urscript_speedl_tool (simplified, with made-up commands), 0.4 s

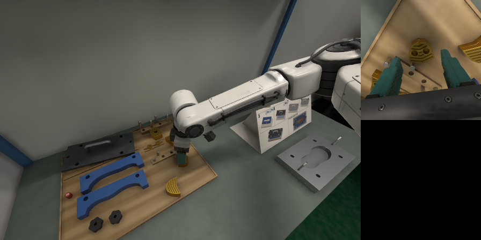R 12 466 325, 0 100 0, -17 0 -99, 64. Base. Head -35 42. Camera 541, 0 67 74, 100 0 0

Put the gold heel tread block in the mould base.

speedl(in_tool([0.005, -0.002, 0.064, 0.00, 0.00, -0.03]), a=5)
rq_move(80)
set_base([0.000, 0.000, 0.000])
set_head([0.00, 0.00])
